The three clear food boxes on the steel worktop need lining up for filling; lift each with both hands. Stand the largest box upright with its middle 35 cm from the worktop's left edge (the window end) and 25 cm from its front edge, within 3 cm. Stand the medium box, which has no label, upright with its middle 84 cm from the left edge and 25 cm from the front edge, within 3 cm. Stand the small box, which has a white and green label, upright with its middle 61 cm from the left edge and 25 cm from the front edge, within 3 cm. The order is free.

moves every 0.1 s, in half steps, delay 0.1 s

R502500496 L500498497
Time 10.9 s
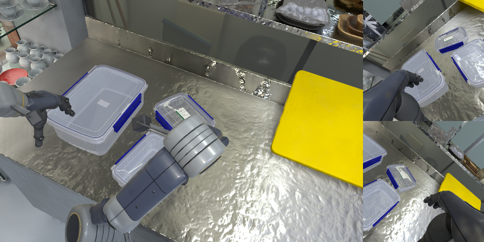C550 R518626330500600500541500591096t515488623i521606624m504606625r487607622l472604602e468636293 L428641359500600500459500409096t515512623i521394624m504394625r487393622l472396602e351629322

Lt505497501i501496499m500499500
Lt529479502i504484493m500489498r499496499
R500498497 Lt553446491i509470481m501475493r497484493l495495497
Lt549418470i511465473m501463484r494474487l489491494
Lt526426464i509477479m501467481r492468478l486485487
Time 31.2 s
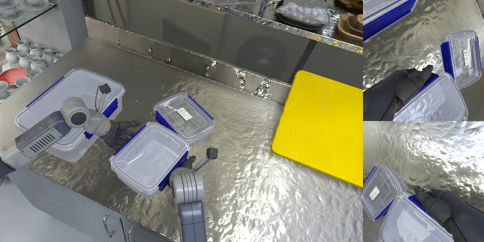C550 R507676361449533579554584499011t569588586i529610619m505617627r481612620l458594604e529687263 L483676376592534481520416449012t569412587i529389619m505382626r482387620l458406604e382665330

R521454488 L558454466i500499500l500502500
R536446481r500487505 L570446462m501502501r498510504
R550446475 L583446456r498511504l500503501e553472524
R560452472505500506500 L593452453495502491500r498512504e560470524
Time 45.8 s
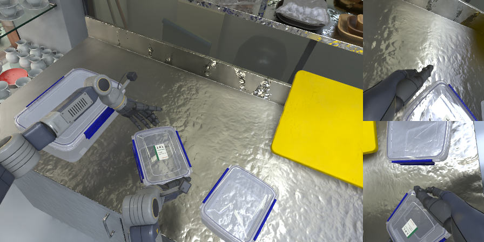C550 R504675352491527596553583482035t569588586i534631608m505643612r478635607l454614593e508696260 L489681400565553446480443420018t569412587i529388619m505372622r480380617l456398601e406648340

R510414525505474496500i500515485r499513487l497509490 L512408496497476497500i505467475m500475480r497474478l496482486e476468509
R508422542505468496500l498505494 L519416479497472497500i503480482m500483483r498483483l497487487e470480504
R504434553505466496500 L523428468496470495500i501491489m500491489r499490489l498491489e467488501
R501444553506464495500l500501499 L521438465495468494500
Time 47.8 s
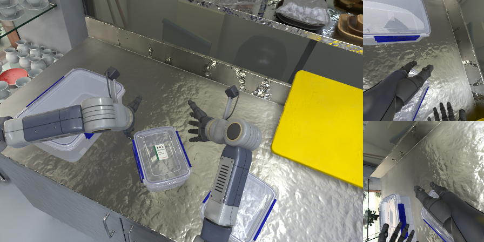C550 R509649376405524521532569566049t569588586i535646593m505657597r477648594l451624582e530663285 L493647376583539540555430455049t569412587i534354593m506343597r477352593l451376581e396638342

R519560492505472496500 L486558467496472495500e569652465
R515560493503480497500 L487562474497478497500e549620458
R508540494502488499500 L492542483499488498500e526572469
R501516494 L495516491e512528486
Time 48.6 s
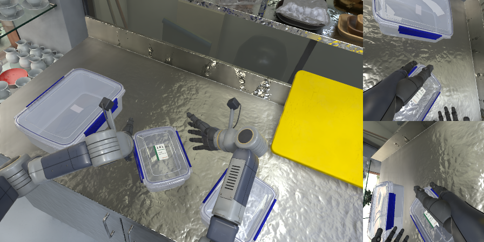C550 R512661375403525505521566572049t569588586i535646593m505657597r477648594l451624582e531663284 L490659371576538552560428465049t569412587i534354593m506343597r477352593l451376581e407664334

hold
L500498500
hold
hold
R501522489502498499500 L503522487500498500500e510524487
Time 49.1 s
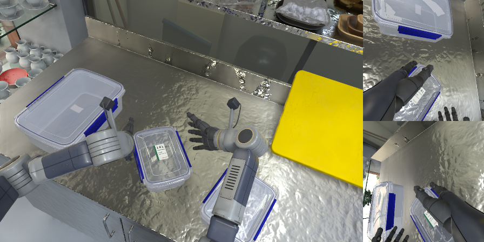C550 R512661375403525505521566572049t569588586i535646593m505657597r477648594l451624582e531663284 L490659371576538552560428465049t569412587i534354593m506343597r477352593l451376581e407664334

R502546483502496499500 L505546478500496500500e516552469
R502562486500496500500 L503562482e512566454
R501566494 L499568493e504568448
R500564497 L499562498e503560449
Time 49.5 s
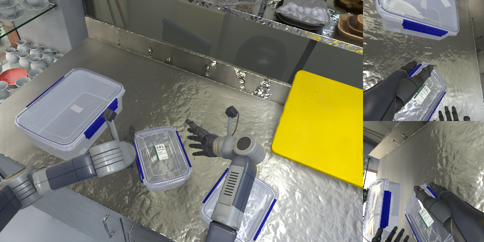C550 R512672372403525503520566572049t569588586i535646593m505657597r477648594l451624582e530669281 L491670368576539553560428467049t569412587i534354593m506343597r477352593l451376581e409677325

R496550498 L500548500e505546458
R485526494 L510526502e517526473
R474508487 L522508505e530510486
R473498489 L525500506e531500493
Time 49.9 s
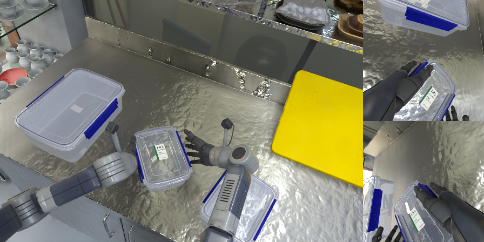C550 R510681372403525503520566572049t569588586i535646593m505657597r477648594l451624582e528673279 L492678369576538553560428467049t569412587i534354593m506343597r477352593l451376581e412684319

R474498490 L522498505e526496497
R478498492 L517498505e522498498
R480496491 L515496503502500499500l500501502e520500496
R482488494m500498503 L513486503i501501501m500501502l500502504e517498496
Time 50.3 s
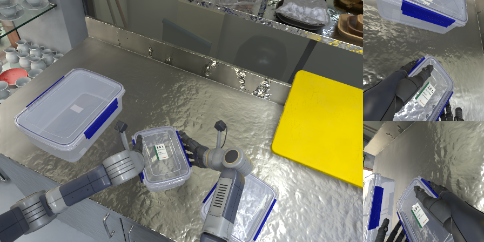C550 R507681371404526504521566572050t569588586i535646593m505659595r477649591l451625580e527675277 L496679370575540553561428467050t569412587i534353592m506342596r477350590l451375579e416684318

R485476494m500497505r500497503l500498503 L510474500i501501502m500502503r500504505e517496499
R485460494r500497504 L509458498i501502503m500503504r500505506l500504506e524492501
R485448494m501496506l500497504 L509446498i501503504m500503505r500505507l500505507e530488502
R485446494m501496506r500496505l501497504 L509442498i501503504r500505508
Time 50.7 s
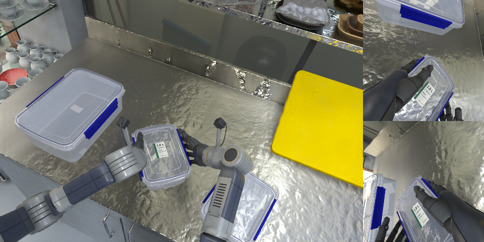C550 R507677370404528505522565573050t569588586i534646593m505659595r477650591l450626579e527675278 L496674371574541553563429468050t569412587i534352591m506341595r477350589l451374578e420683318

R485454494m501496506r500496505l501497504 L509450498m500503505l500505507
R483470495m500496506r500496505 L510468500i501503504r500506508
Rm500496506r500496505l500498503 Ll500505506
Rr500495505 Ll500505506
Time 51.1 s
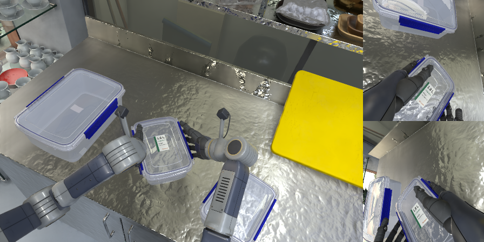C550 R507668370404528505523565573050t569588586i534646593m506658596r477649592l451624582e528671280 L496665370573542553563429468049t569412587i534354593m505343598r477351592l451375581e425679320

Rr500495504 Ll500505506
Rm500496506r499496503l500498503 L510494500m500501501
R473498499498502507500r499497501 L505494506504508492500r500504505l500505506
R464500503498510507500r500498501 L496496514504516492500l500505506
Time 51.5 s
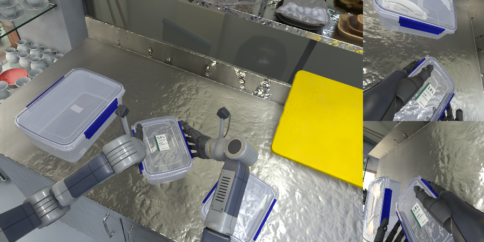C550 R507668370404528505523565573050t569588586i534646593m505658596r477646595l451624581e528671280 L496665371573542553564430468048t569412587i534354594m506344599r477352593l451376581e425679320

R455500508498518507500r500499502 L485498523502524490500
R446502513496524508500l500496504 L477498529502530490500m501500499r500503504
R440502515499526508500 L472500533502534490500i500501501r500503503
R437504515499528508500m501495506 L472502533502536490500m501500498r500503503
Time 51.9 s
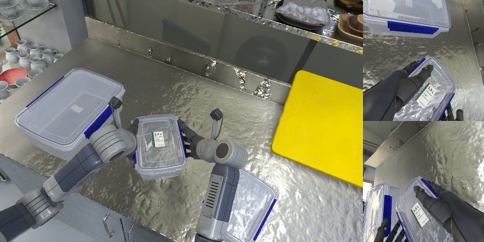C550 R501668374407529523536565567049t569588586i534646593m505658597r477645596l451625581e523678277 L490666376582542539557429458048t569412587i535355594m506344599r477352593l451376582e415681321

R435506519499530508500r501500501l500498503 L474502531502536490500m500499498r500503503
R434506520499530508500m501495505l500498502 L475502533501536492500i500500501m500499497r499502501e457502504
R434508520501530507500m501495504r500503498l500498502 L475506533501536492500m500499496r499501500
R435510521502532509500r500502498l500497502 L477508532501538492500i500500501m501498495r499501499
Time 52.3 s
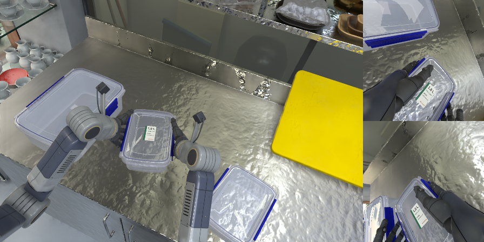C550 R493670379414529542550565557049t569588586i534646593m506657598r477646596l451624582e518682276 L483667383588542520546429447048t569412587i535354593m505344599r477352593l451376582e408681322

R435516521502530509500m501496503r500502497l499498501 L478514530500536490500r500500499
R438520522502528509500r500501499l500499500 L480522526500532490500m500499500r500500498
R450530517503522507500l500500499 L488532517498524491500i500501501m499502504r500500498l500506507
R463540512503512507500m500497505l500500499 L498540507499516493500m499501503r500500498
